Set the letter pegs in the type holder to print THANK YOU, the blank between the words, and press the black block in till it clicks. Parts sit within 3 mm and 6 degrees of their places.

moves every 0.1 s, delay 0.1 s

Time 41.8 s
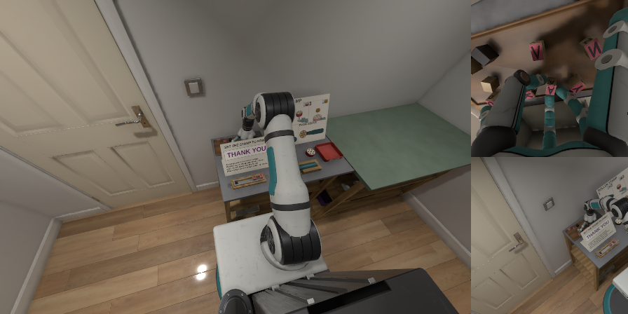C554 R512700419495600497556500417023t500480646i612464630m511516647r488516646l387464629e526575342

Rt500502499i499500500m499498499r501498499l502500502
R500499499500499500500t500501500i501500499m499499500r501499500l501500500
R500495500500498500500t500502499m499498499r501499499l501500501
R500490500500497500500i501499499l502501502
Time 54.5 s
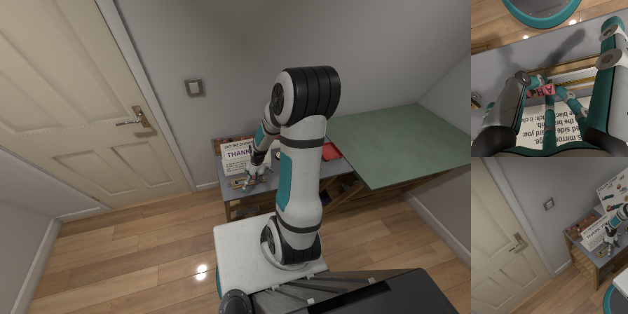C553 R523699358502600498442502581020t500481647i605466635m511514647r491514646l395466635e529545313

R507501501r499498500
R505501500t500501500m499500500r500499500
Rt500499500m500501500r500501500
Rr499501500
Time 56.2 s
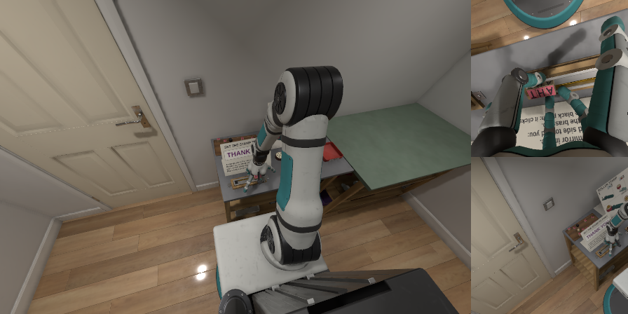C553 R526699359502600498442503581033t500476647i605466635m515518646r485521647l395466635e530545314

R500490501500502500500t500502500i508498494m499503502r502498500l492497494
R500481504500504500500t500502499m498499499r502497499l493497494
R501471509500506500500t500503499i504499497m497496498r501497499l497499498
R502462517500508500500t500501500i503499497l498499498
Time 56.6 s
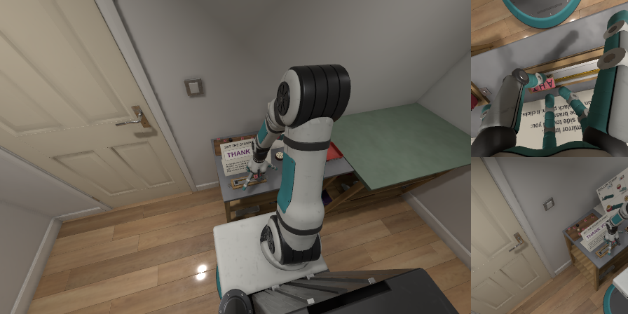C554 R526693360502600498445503584031t500478646i611464631m514520647r486519647l389464630e531543310

R501458525500510500500t500502500i499500500m498497499r501498499l500500501
R501456532500511500500i499500501l502501502
R502455536500512500500t500500501i501499499m500499500r501500500l499500499
R502455538500512501500t500499500m501500500
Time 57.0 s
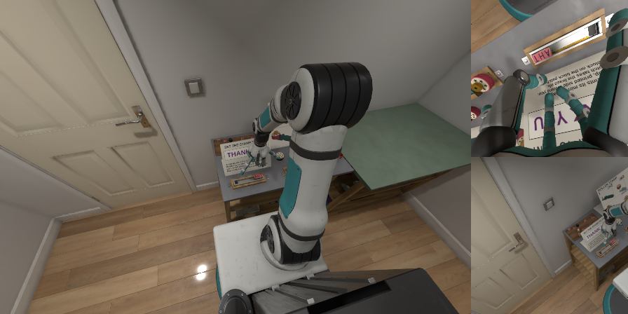C553 R526677370502600498456503590026t500479646i611464630m512517646r487517646l388463630e532539303

R502457539500512501500
R502461543500513500500i501500499
R502468547501514500500l496499496
R501480552501514500500
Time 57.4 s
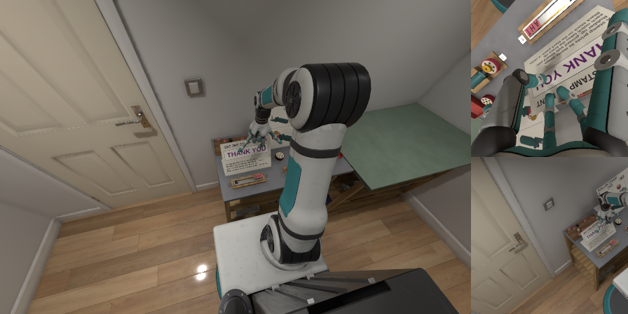C553 R527659388501600498474502597027t500478646i611464631m513517646r488518646l390464632e533540304

R500493555501515500500
R500509555501515500500
R500521551502515501500
R501533545502516501500
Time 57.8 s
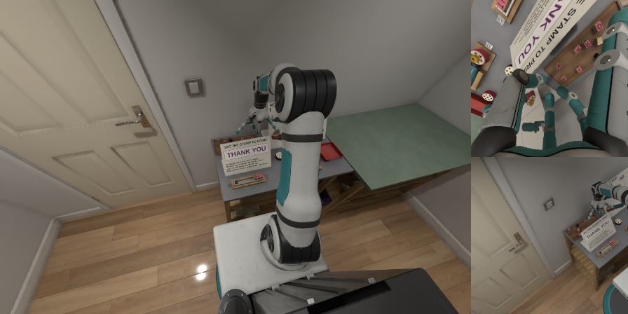C554 R526657413501600498499502600027t500478646i611464631m513517646r488518646l389464631e532549320

R501540539502517500500
R499546533501520500500
R497547527501523500500
R497544518501524500500
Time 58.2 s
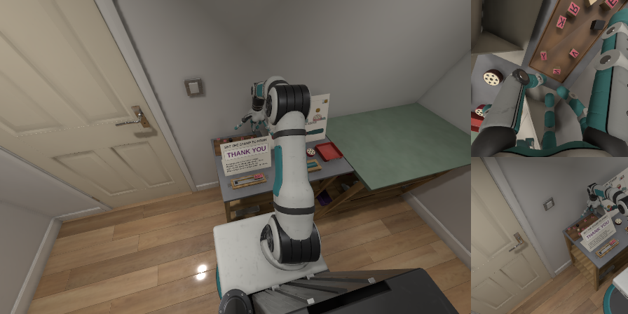C554 R526672428500600499522501597027t500478646i611464631m513517646r488518646l389464631e532566337

R498538511502523500500
R499530505502519500500
R500523502501515500500
R500515500501511500500
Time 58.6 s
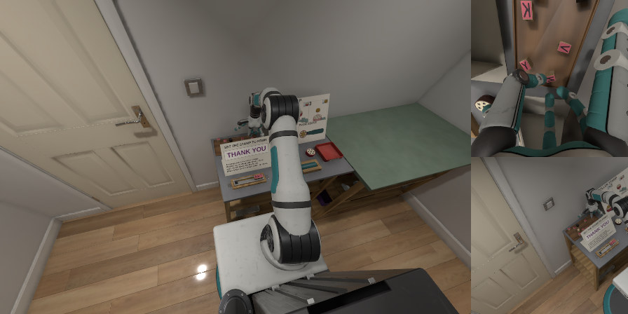C554 R525689434500600499553500585027t500478646i611464631m513517646r488518646l389464631e531578344

R500508500501507500500
R500503499
R501501499500501500500
hold
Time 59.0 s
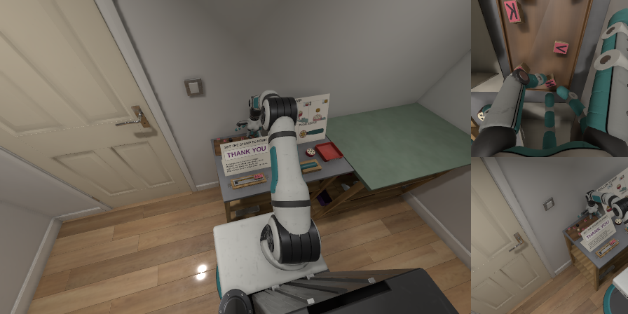C554 R525693435500600500563500578027t500478646i611464631m513517646r488518646l389464631e531581346

hold
hold
R501500501
R502503502
R503507502
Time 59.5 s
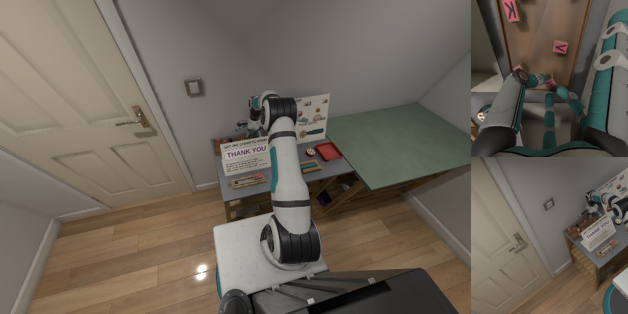C554 R525694435500600500563500578027t500478646i611464631m513517646r488518646l389464631e531581346

R503510502500499500500
R502511502
R501511500t500501500m499500500r500499500l498499498
R501508499t500504500m497497500r502496500
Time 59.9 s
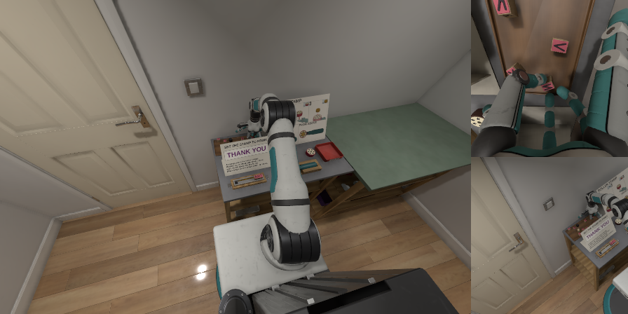C554 R526698436500600500562500578027t500478646i611464631m513517646r488518646l389464631e531585348

R501505499
Rt500504500m497497500r503496500
Rt500504500m497496500r503497500
Rt500502499i501500499m499499499r501499499l500500499
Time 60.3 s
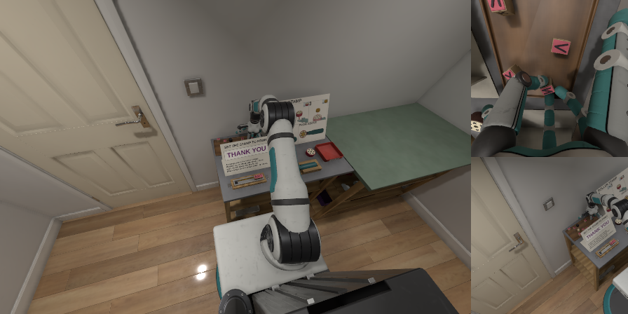C554 R526701436500600500562500578020t500482646i611464631m511515646r489514646l389464631e531586348

Rt500501500i502499498m500499500r501499500l499500498
Rt500502499i501499498m499498499r501498499
R499496498500498500500i500500499l499500499
R497492497500495500500i499500501
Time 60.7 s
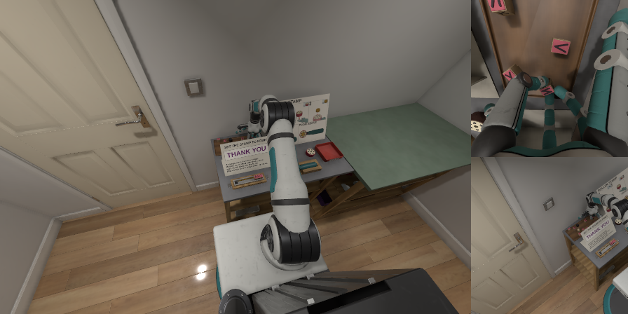C554 R526701436500600500562500579016t500484646i611464631m510513646r491513646l391465633e531586348

R494486496500490500500l499499499
R492480494500485500500i501500499l499499499
R488471492500480500500
R485464487500475500500
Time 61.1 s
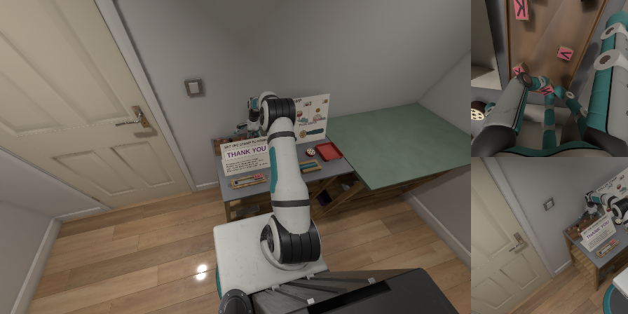C554 R523694434500600500547500588016t500484646i609464633m509513646r491513646l393465634e530582346

R483458482500472501500i498501501
R483454477499471501500i497501502l499500499
R483453473499472500500
R484454470499473500500
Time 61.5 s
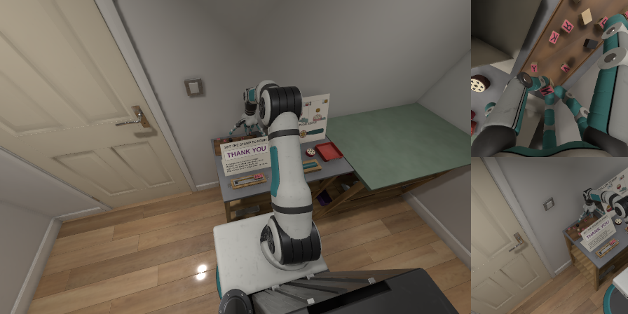C554 R516678428500600500512500599016t500484646i607465634m509513646r491513646l393465634e528568338

R485456466499475500500
R485459462499476500500
R486464458499477500500
R487470454499478500500
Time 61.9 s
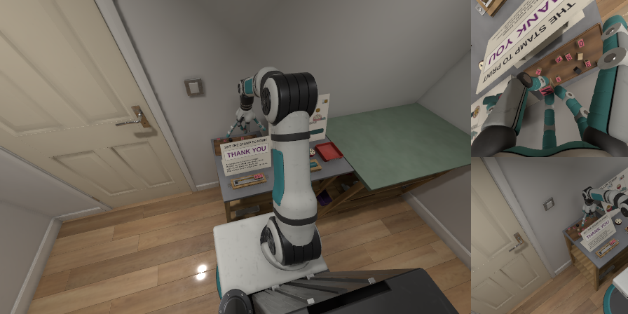C554 R509660414500600500474500597016t500484646i606466634m509513646r491513646l395466636e526553323

R488482450498478500500
R487495447498478500500
R487510448499478500500
R488521451499478499500
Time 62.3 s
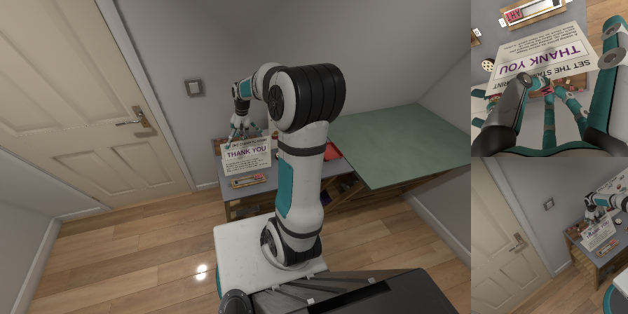C554 R503652390501600499440501580016t500484646i606466634m509513646r491513646l395466636e526542306

R488529454498478499500
R488533456499479500500
R489535457499479500500
R489535457499479500500
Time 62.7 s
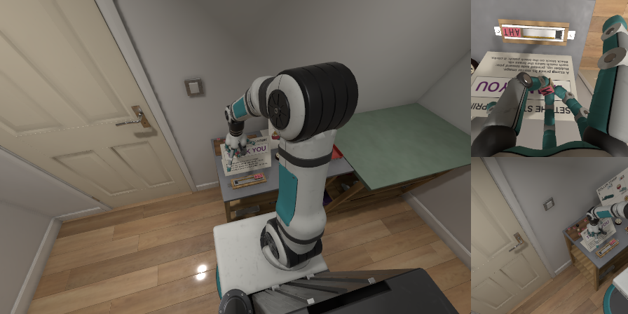C554 R498665371502600499418503557016t500484646i606466634m509513646r491513646l395466636e525538298

R488536458500480500500
R489537459500480500500
R489537461499479500500
R489537464499479501500
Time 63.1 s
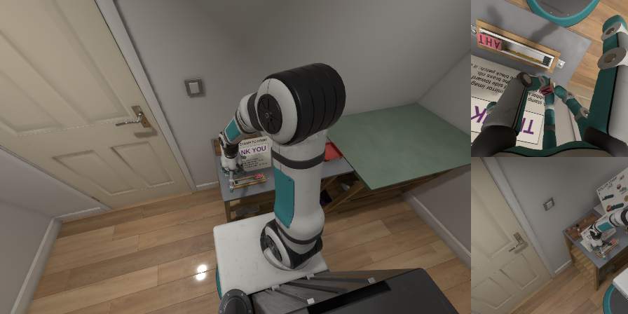C553 R492682353504600499404504528016t500484646i606466634m509513646r491513646l395466636e521539298

R491534469500480501500
R493529475500483501500
R494524481500486501500
R496519485500489500500
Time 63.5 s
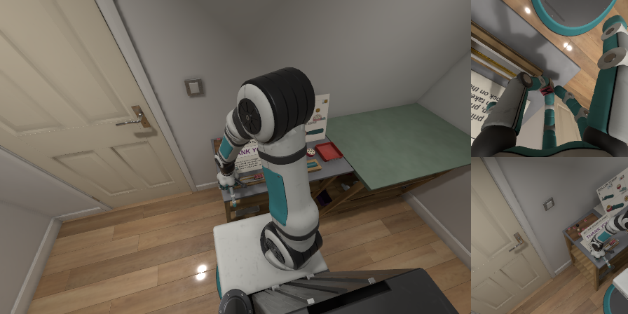C553 R489695342503600499400503503016t500484646i606466634m509513646r491513646l395466636e513542302

R498512490500493500500
R499507494500495501500
R501503497
Rm499499500l498499498
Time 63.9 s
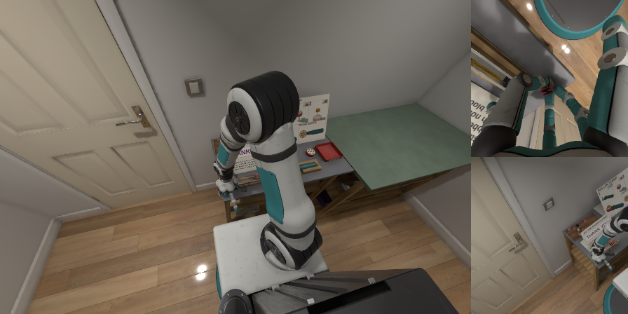C553 R487701337503600500401503490016t500484646i606466634m509513646r491513646l395466636e509545305

Rt500501500m499500500r501500500l499500499
Rt500499500m500501500r500501500l499500500
Rr499501500
Rt500499500m501501500
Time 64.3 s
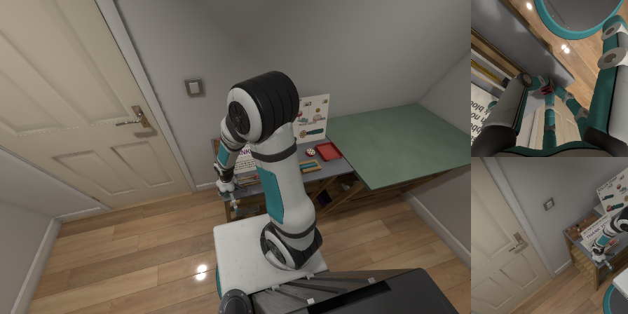C553 R487701337503600500401503490017t500483647i606466634m509514647r491513646l396466637e509545305

Rt500498500m502501500r499501500
Rt500496500m503503500r498503500
Rt500493500i503499497m504505500r496506500l496499497
Rt500494500i505498496m504506500r495506500l495498496
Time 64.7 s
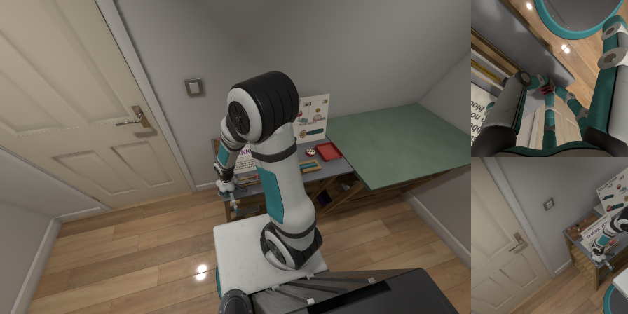C553 R487701337503600500401503490020t500481646i606466634m511515647r490514646l394466635e509545305

Ri505498496l495498495
Rt500498500l496499497
Ri502499498m501501500
Rl496499497
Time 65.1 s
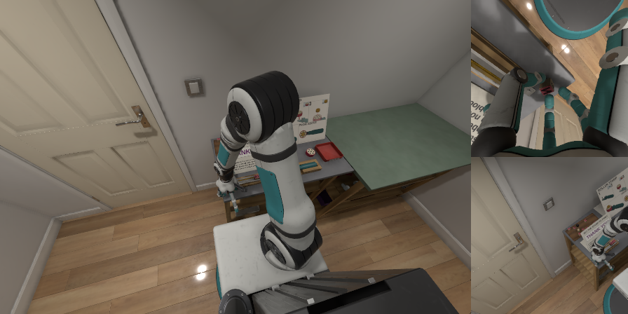C553 R487701337503600500401503490034t500475646i611464630m515521647r485520646l390464632e509545305

Rl498499498
hold
hold
R501499500500504500500
R502499501500510500500
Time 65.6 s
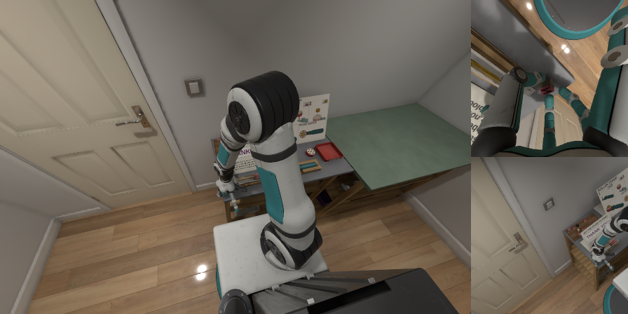C553 R487701337503600500401503490034t500475646i612463629m515521647r485520646l388463630e509545305

R502500502500519500500
R502500502500528501500
R502499501501538501500
R502499500501546501500
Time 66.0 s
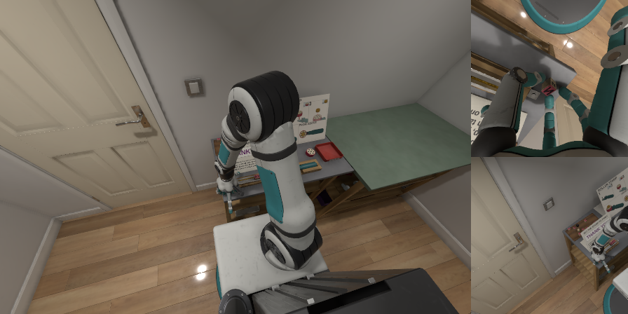C553 R488702338502600499403502524034t500475646i612463629m515521647r485520646l388463630e510545306

R501499499501550501500
R501499499501550501500
R501499499501543501500
R501499499500534501500t500502500m499499500r501499500
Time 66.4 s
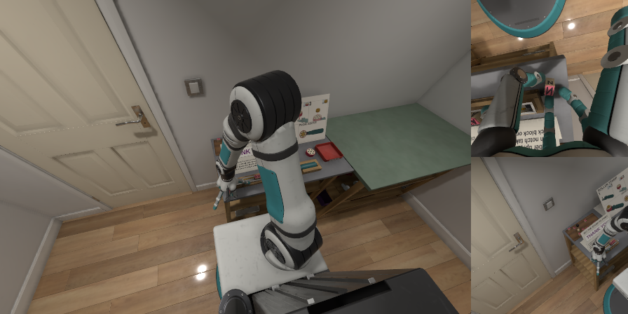C553 R488701338501600499437501578034t500475646i612463629m515521647r485520646l388463630e510545305

R501499500500523500500t500505500m497496500r503497500
R501499500500513500500
R501499499500506500500t500505500m497496500r503496500
Rt500504500m497496500r503496500
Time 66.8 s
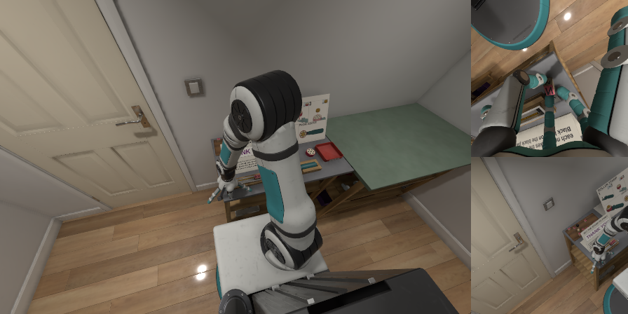C553 R488701338500600500470501595028t500479647i612463629m513518647r487518646l388463630e510545305

Rt500501500m500499500r500499500
Rt500502499i498501502m499498499r501498499l501500501
Ri497501503l502501502
R501497500t500503499i496502504m498498499
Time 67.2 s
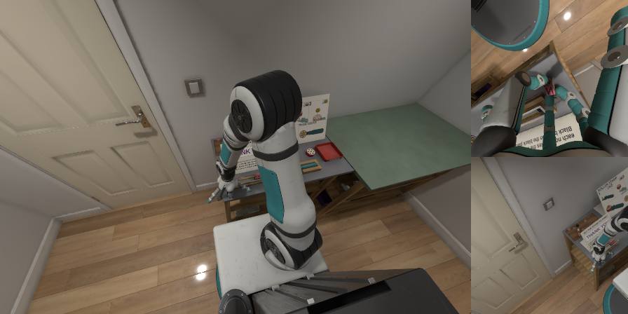C553 R488701338500600499472501596023t500481647i612463629m511515647r488516647l388463630e510545305

R502494500i496502504l502501502
R506488503501499500500i496502503r501498499
R511483507501497500500
R518480513500495500500i498500502l501500501
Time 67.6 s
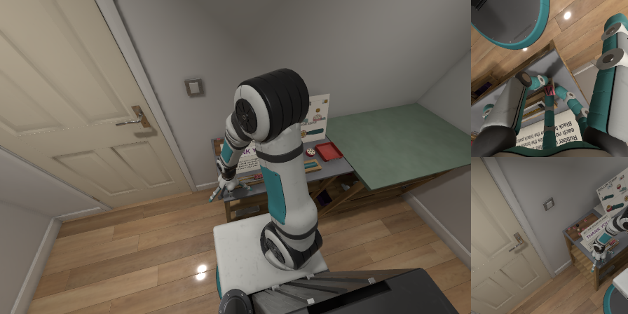C553 R489698339500600500470500596021t500482646i607466634m510514646r488516646l390464632e512543303

R525482519499493500500r502498499
R533488526500490500500
R539493530500489500500i501500499
R541497531500489500500
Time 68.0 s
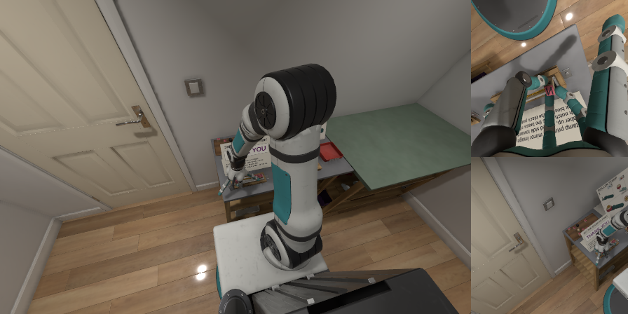C553 R501692349500600500459500591021t500482646i606465635m510514646r489516646l391464633e520541302

R539499530501489499500
R534500525501490499500
R527500519500492499500
R518500513500495499500
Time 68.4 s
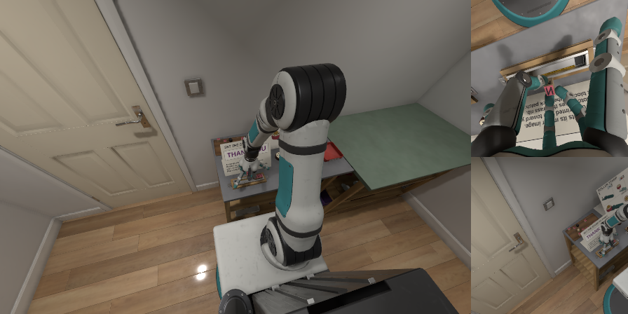C554 R516691361499600500445500584021t500482646i605466636m510514646r489516646l391464633e527542307

R511500507501497500500
R505500503
hold
R501499500500500499500
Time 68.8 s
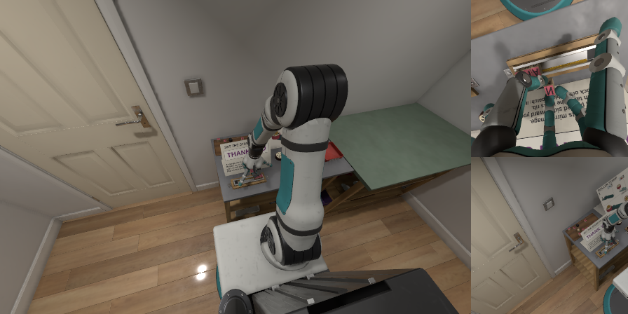C554 R520692364499600500442500582021t500482646i605466636m510514646r489516646l391464633e529543309

hold
hold
hold
R501500497
R501501495
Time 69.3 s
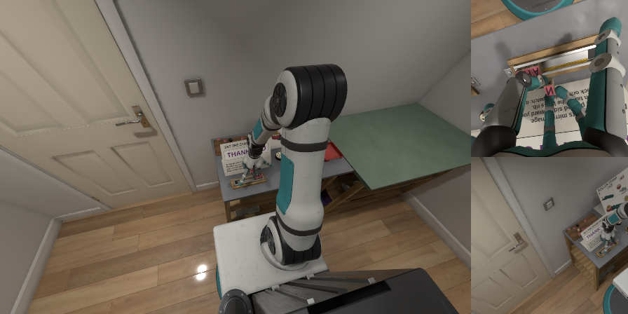C554 R520691364500600500442500582021t500482646i605466636m510514646r489516646l391464633e529543310

R503502491499499500500
R504504488
R504507488499499500500
R503508490
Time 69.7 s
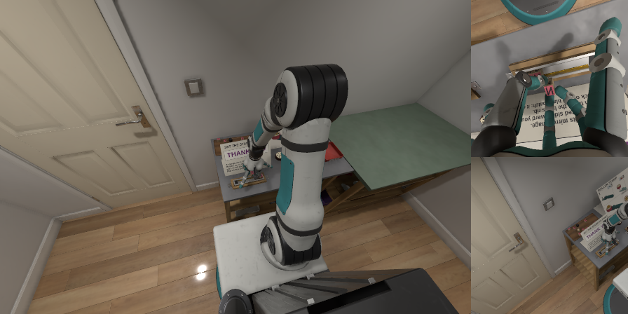C554 R521693361500600499441501581021t500482646i605466636m510514646r489516646l391464633e529543309

R502506494
R502503497
R501503499
R501503499
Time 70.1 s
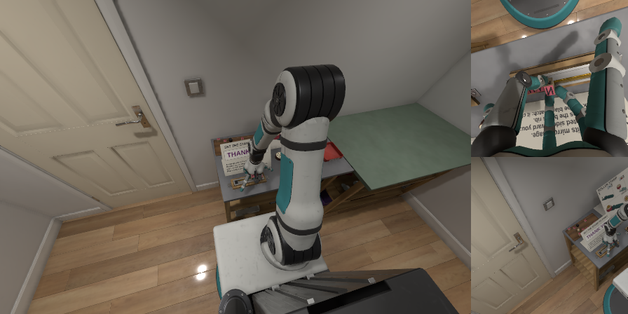C554 R521696358501600498441502581021t500482646i605466636m510514646r489516646l391464633e529544311

R501502498
hold
R501500497
R501501497
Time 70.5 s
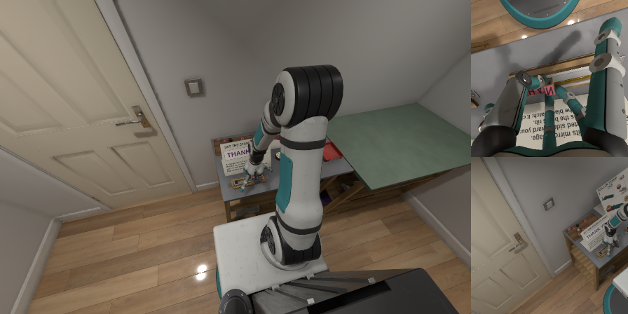C554 R521697358501600499441502581021t500482646i605466636m510514646r489516646l391464633e529544311

R501502499
R501504499
R501504500
R502502500
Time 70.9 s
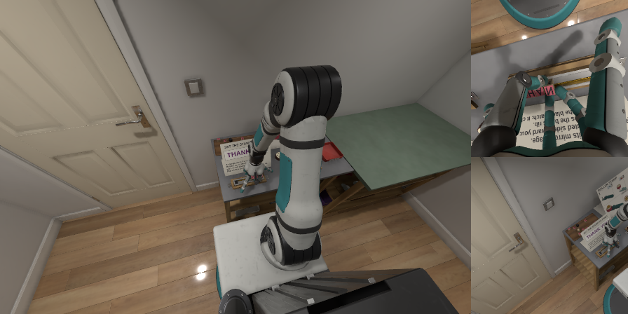C553 R521698357501600498441502581021t500482646i605466636m510514646r489516646l391464633e529545312

R503501500r500499500
R504501500t500501499
Rt500501500i501500499m499500500
Rt500499500i501500500m500501500r499500500
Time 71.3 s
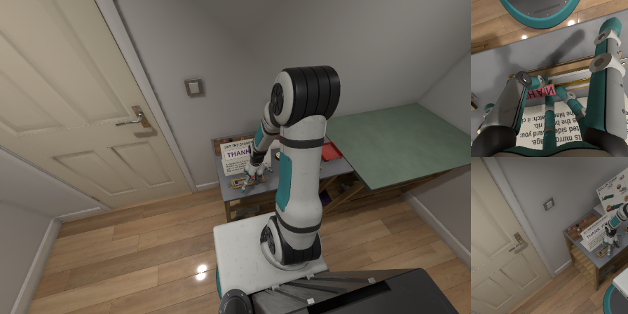C553 R522699358501600499441501581020t500482646i605466636m511514646r490516646l391464633e529545313

hold
Rt500498500m501501500r498501500
R502500500i501500499m501501500
Rt500496501m502503500r497503501
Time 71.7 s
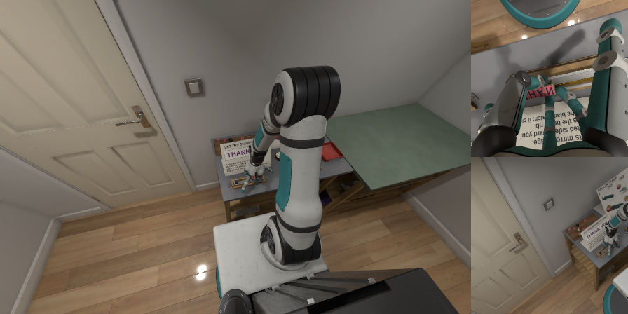C553 R522699358501600499441501581021t500482646i604467637m511515646r489516646l391464633e529545313

Rt500496500m502504500r496504501
Rt500497500m502505500r495505501
hold
Rm501504501r496504501
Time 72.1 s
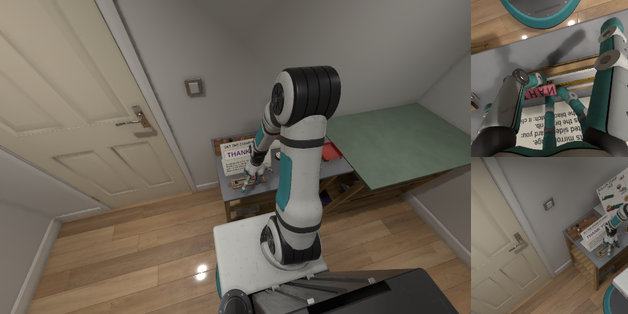C553 R523699358501600498441502581027t500478647i605467636m513516646r488517645l391464633e529545313

Rm501504501r500500501
Rr502498500
hold
Rm501504502
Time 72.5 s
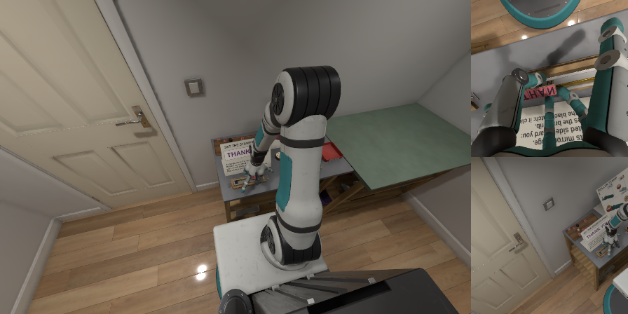C553 R523699358501600498441502581031t500477646i605467636m514518645r486520647l391464633e529545313

hold
R500496499500502500500
R500492499500505500500t500501500i508497493r500499500l496499496
R499484501500511500500m501500500r499500500
R498477504500517500500t500502499i504498496m499497499r501499500l498499498
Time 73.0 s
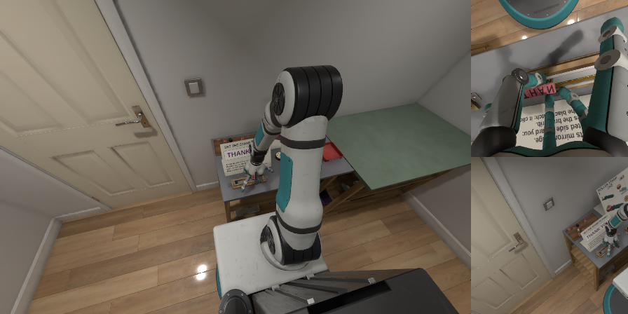C554 R522698358500600498443502582032t500477646i605467636m514521647r487519646l391464633e529544312

R496469509500523500500t500501500i503499497m499498499r500500501l497499497
R494463514500528500500r501500500
R492457521500534500500t500501500i499500501m499499500r501499500l499500499
R491453525500539500500t500500501i501499499l497499497
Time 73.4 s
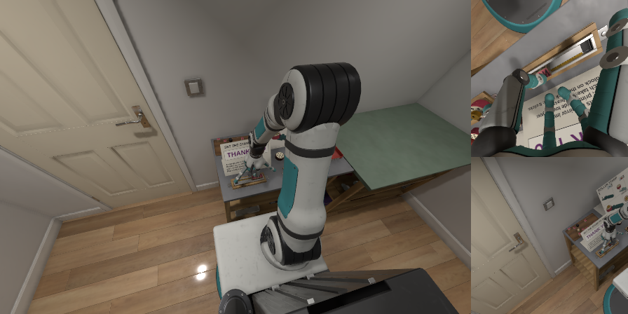C553 R521687361500600499468501595029t500479646i611464630m514519646r487518647l390464632e530540303

R489452529500542500500t500501500
R488454532500544500500t500502499i499500501r501498499l498499498
R488460536501546499500t500499500i501500499m499499500r500500501l496499496
R488467539501548498500t500499500r500500501l497499497
